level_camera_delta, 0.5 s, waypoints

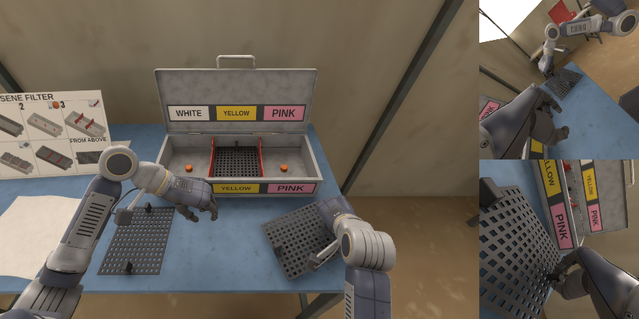R 269 553 305, 49 84 25, -38 -5 92, 6, tips 15 36 124, 22 57 126, 8 57 124, -10 43 56, -22 41 51. L -90 484 274, 16 99 0, -99 16 -1, 18, tips 15 -24 124, 16 -69 126, 6 -44 74, -10 -40 66, -22 -39 60. Base. Head 0 45. Camera 616, 0 71 71, 100 0 0

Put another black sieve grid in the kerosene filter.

R443500538500435500494t504533484i498483492m498486492r500499500l501500500 L500500500500500500501i500501500m500500500r500500500l501499500 B500500500
